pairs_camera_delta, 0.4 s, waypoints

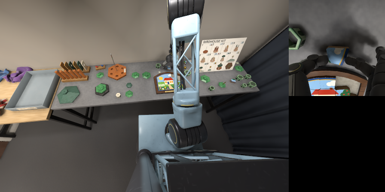R 265 -298 1026, 3 45 89, 100 -7 0, 41, tips 0 -33 159, 30 110 168, 0 31 161, -30 110 168. Base. Head -2 63. Camera 803, 0 -45 -89

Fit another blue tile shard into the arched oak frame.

position x=+0 y=-7 z=-13 rotation rx=-0.1 ry=+0.0 rz=+0.0 grip=-15 thumb thumb_x=+0 thumb_y=+5 thumb_z=-2 index index_x=+0 index_y=-12 index_z=+7 middle middle_x=+0 middle_y=-8 middle_z=-2 ring ring_x=+0 ring_y=-13 ring_z=+7 | head pan=+0.1 tilt=+0.0
